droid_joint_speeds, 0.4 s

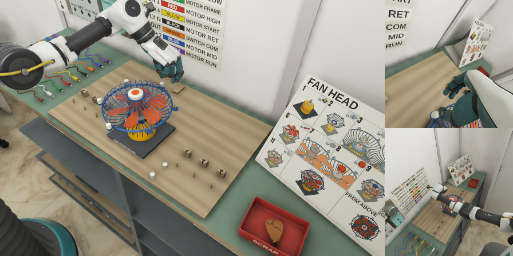R joints 58 17 37 -25 -83 70, 607 -503 182, 1 1 -100, 12 -99 -1, 24, tips 17 27 124, 24 66 125, 6 66 125, -10 40 66, -21 39 60. Torso joints 450. Base. Camera -34 -890 731, 62 29 -72, 44 -90 1

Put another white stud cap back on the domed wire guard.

[-0.30, 0.30, 0.77, 0.68, -0.24, -0.77, 0.74, -0.003, 0.001, 0.000, 0.000, 0.000, 0.000, 0.000, 0.000, 0.000, 0.000, 0.000, 0.000, 0.000, 0.000, 0.000, 0.000, 0.000, 0.000, 0.000]
